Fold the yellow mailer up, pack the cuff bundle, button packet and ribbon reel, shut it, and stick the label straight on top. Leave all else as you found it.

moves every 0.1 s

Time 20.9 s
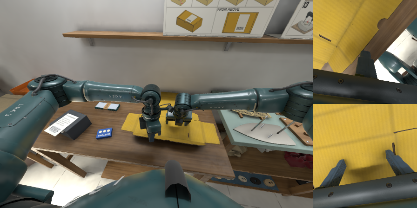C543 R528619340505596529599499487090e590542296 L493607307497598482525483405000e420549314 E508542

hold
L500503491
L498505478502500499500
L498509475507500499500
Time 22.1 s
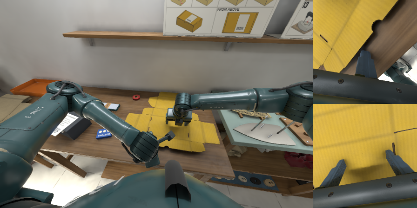C543 R528619340505596529599499487090e590542296 L495619302505592538526535410000e427554315 E508542

L504494523505499495500
L505485521505499491500
L505480521504499489500
L505481522502499489500
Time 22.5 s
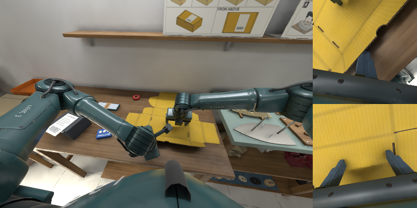C543 R527619340505596529599499486090e590542296 L496614308515589544531538413000e420551314 E508542

L504484523500500489500
L504487526500500489500
L504490529501499490500
L503496529502499492500
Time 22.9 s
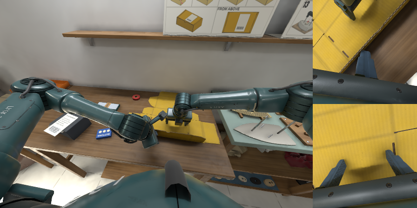C543 R527619340505596529599499486090e590542296 L498609317528585544536533413000e411549310 E508542

L503501527502499493500
L502505522
L501506516500499499500
L500507512
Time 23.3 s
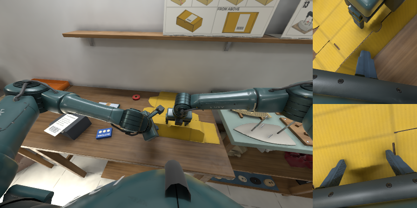C543 R527619340505596529599499486090e590542296 L499610324534583545538531413000e408550309 E508542

L500508510499500500500
L500509509498500500500
L499510507
L499509505
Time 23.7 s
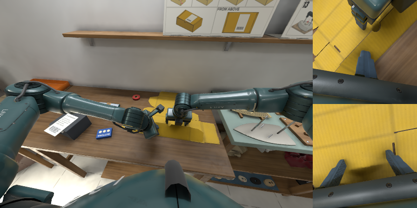C543 R527619340505596529599499486090e590542296 L499612327534583544538530413000e408551309 E508542

hold
hold
hold
L498506502498500501500
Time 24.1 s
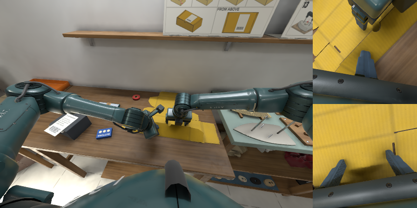C543 R527619340505596529599499486090e590542296 L499613327534583544538531413000e408551309 E508542

hold
hold
hold
hold
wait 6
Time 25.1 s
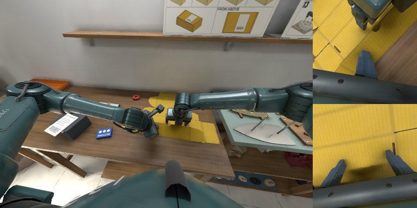C543 R527619340505596529599499486090e590542296 L499613327535583544538531413000e408551309 E508542

hold
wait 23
L498505502
L499496500496501501500
L498485498494502502500
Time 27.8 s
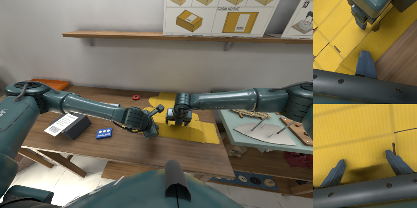C543 R527619340505596529599499486090e590542296 L499612327534584542537529412000e407550309 E508542

L493476498492501502500
L487472499490498503540
L479474502487493503540
L475477507484488504540
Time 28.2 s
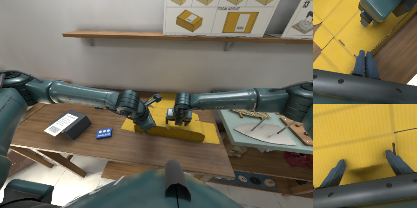C543 R527619340505596529599499486090e590542296 L494601325530590531539518410009e403541307 E508542

L479487519483480504540
L486498533483472503540
L491506541485468503540e517499510
L492510543486468503540e520499511
